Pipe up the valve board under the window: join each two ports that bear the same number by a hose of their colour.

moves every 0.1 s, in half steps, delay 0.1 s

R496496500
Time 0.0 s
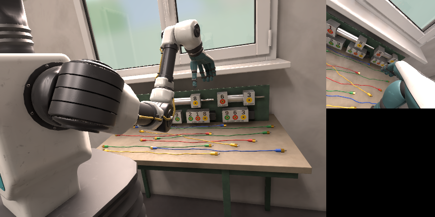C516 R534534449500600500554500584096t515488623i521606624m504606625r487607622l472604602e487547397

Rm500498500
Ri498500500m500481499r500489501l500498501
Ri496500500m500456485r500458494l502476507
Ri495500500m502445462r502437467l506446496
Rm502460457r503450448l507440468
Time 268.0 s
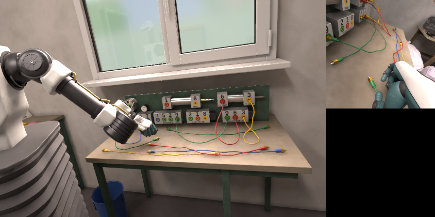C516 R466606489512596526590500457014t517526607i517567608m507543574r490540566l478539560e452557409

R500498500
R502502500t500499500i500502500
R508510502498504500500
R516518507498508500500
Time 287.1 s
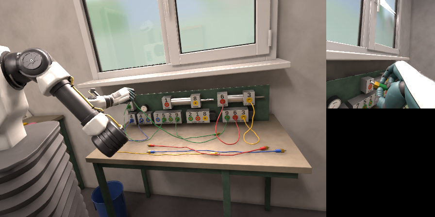C516 R446552503539553575578437505001t518534606i519556608m506544566r490542559l479541553e444563398

R452454492518484505500t503521487i505481486r500500499
R474474497510490502500i505480486m500500499l500500499
R488488499t502519489i504482488m500500498r500501498l500501498
Rt501515492i503486491m500500497r500501498
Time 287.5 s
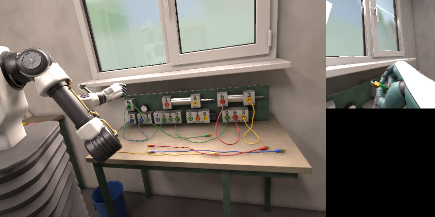C516 R438544502530545584579439505001t518535606i519556608m506544565r490542558l478541553e439565395

Rt501514493i503487492m500501498r500501498
hold
hold
hold
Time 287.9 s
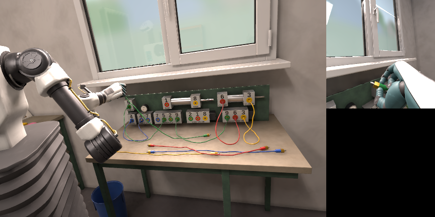C516 R438544502530545584579439505001t517534606i519556608m506545563r490543556l478542551e438565395

R496500502
hold
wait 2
R514512507496508502500
R536530512490516504500
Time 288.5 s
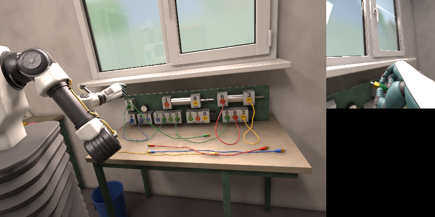C516 R438545502530545584579439505001t517534606i519556608m506545563r490543556l478542551e438566394

R557548519484524507500
R571558521482530507500
R579564521480534509500t502517490i503484490
R579566519478532509500t503520488i504482488
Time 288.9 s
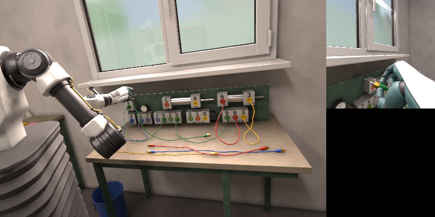C516 R446552504537552577581442500001t517534606i519556608m506545563r490543556l478542551e442564400

R579564519475530513500t503522486i505480485
R581566522475528515500t503525483i505478482
R579568521475526519500t504527481i506476480
R575572521477524521500t504528480i506475479
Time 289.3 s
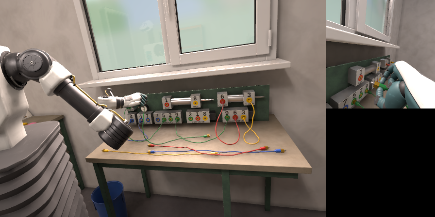C516 R465568508548568556585448490001t518535606i519556608m506545563r490543556l478542551e447561410

R573574523479522525500
R571574525481518531500
R569578525484516537500
R565582525488516544500
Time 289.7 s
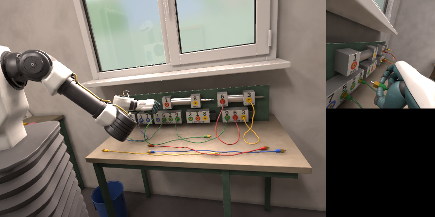C516 R480583512542582538591461484001t518535606i519556608m506545563r490543556l478542551e450558419

R555586526496516552500
R543582530502514554500
R525564527508510548500
R509542520508506536500
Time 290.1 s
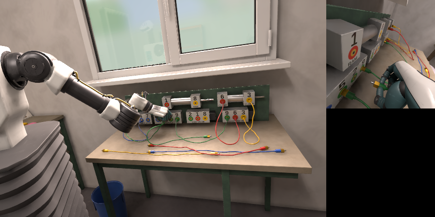C516 R490599517520593531596487477001t518535606i519556608m506545563r490543556l478542551e452554427

R501518512507504520500
hold
Rt504526481i506475480
Rt503522485i505478484m500500499r500501499l500501499
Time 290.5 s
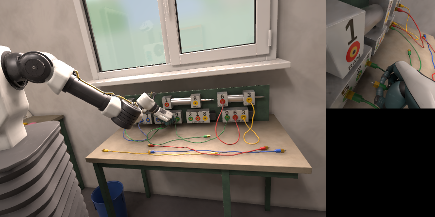C516 R492607521501594535596509472001t518535606i519556608m506545563r490543556l478542551e453552430

Rt502518489i504482488m500501498r500501498l500501498
Rt501514492i503485491
Rt501513493i503486492
R498496496i503486491m500499501r499500500l500499501
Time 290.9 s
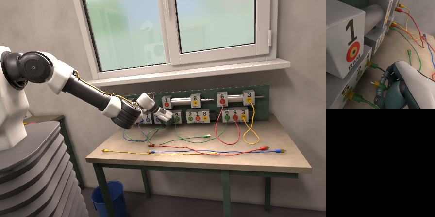C516 R492607521502593535596509472001t518535606i519556608m506546561r490544555l478543550e453552430

hold
hold
hold
R504494508498502500500r500500501
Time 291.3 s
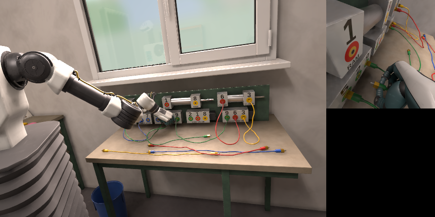C516 R492607520502594535596509472001t518534607i519556608m506545562r489544555l477542550e453552430

R505494516496504500500
R507494522496504500500
R505496520496504500500
R507494520496504502500
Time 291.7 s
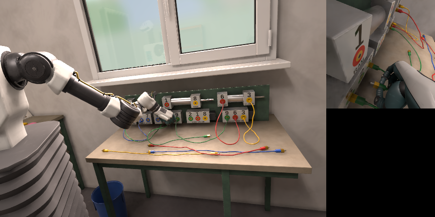C516 R493607523502594534595509470001t518534607i519556608m506545562r489544556l477542550e450553435

R505494518496506502500
R505494516
R501496514
R501496512
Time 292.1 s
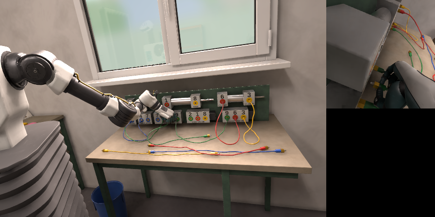C516 R494606527502595531594509467001t518534607i519556608m506545562r489544556l477542550e446553442

R501496512
hold
Rt502515491i503485490m500500501
Rt503518489i504483488
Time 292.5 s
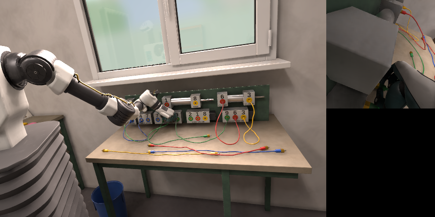C516 R495606529502595531594509467001t517534606i519556608m506545562r489544556l477542550e444553445

Rt503521487i504481486
Rt504523485i505478484
R500494506500502500500t504527481i506476480
R499494512500510500500t504528480i506475479
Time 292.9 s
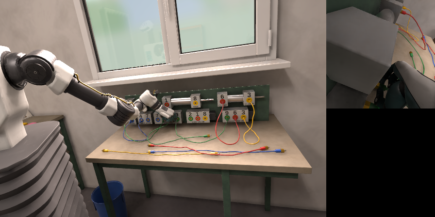C516 R495606529502595531594508467001t517535606i519556608m506545563r489544556l477542550e444553445

R497492516500516500500t505528480
R497490520500516500500i507474478
R499490522500516500500
R499490524500514500500
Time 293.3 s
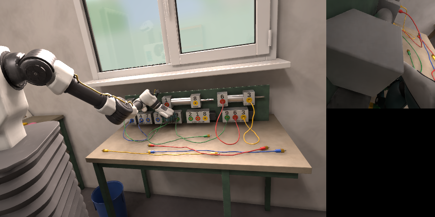C516 R495606530505595530591509459000t515536606i519557608m506545563r489544556l477542550e441553450

R501490524500512500500
R501490526500510498500
R501490526502508498500
R499490526
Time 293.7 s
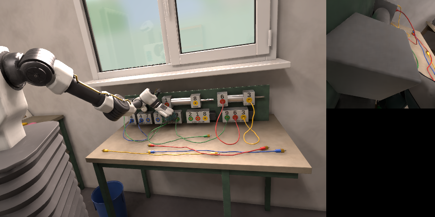C516 R495606531507596528587508451000t513536606i518557608m506545563r489544556l477542550e436551457

R499488524502502500500
R499488526
R501488526
R501488526
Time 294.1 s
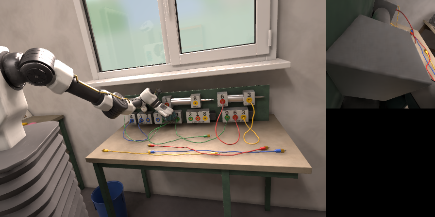C516 R495606532508596527585508448000t511538605i518558608m506545563r489544556l477542550e435549460

hold
hold
R501490520504490498500
R501490514506482498500
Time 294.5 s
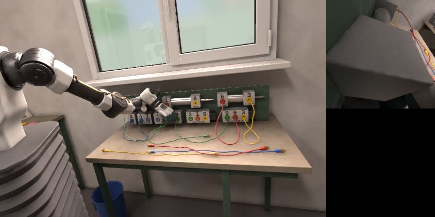C516 R495606532508596527585508448000t511538605i518559608m506545563r489544556l477542550e434549461

R502492508506478498500
R502492502504478498500
R502494498504476498500
R502494496504478498500
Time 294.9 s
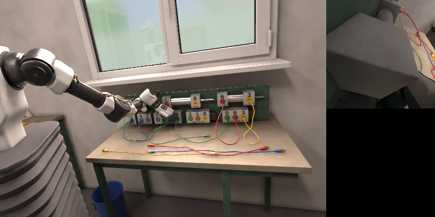C516 R495606532506595530590509456000t513538605i518558608m506545563r489544556l477542550e439552453

R500494496502484498500
Rt507525480i507473479
hold
hold
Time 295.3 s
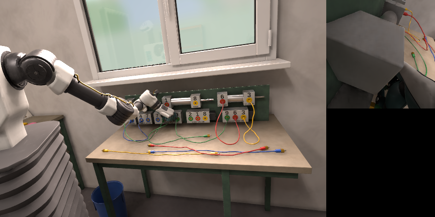C516 R495606532503595532594508468000t515537606i518558608m506545563r489544556l477542550e443553447

R502494496500500502500
R502494492500502504500
hold
hold
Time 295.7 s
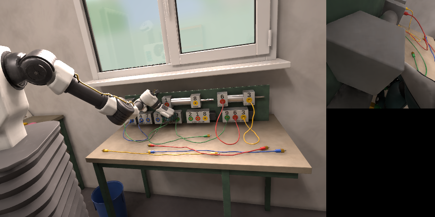C516 R495606531502595532594509467000t515537606i518558608m506545563r489544556l477542550e443553447

hold
R498494496
hold
hold
hold
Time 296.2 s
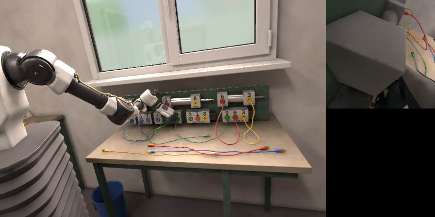C516 R495606531502595532594509467000t515537606i518558608m506545563r489544556l477542550e443553447

Rt503517489i504482489
Rt501503499i501496499
Rt500498500i500501500
Rt500497500i499504500
Rt500494499i499506499m500499502r500499501l500499501
Rt501494500i499507499m500499505r500498505l501497503
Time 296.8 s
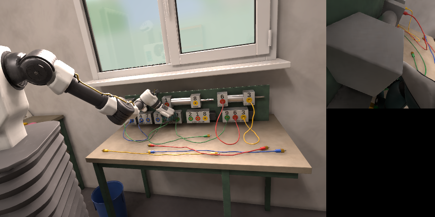C516 R495606531502595532594509467003t515534607i518559608m506545563r489544556l477542550e443553447

Rt502495500m500498507r500499504l501499504
Ri499506501m500499507r500498507l502498504
R500498496t502498501m500500506l501500505
R504492490i499506502m500500502r500499504
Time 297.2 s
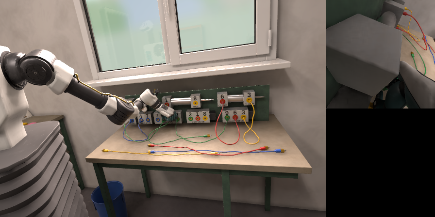C516 R495605531502595532594509467008t517529606i518563606m506543570r490541561l478540555e443553447

R505482482500500502500m500500502r500500502l500500503
R503468474t500501500r500500502
R491458468500502500500t499501500
R474454465496508496500t499501500i500498500
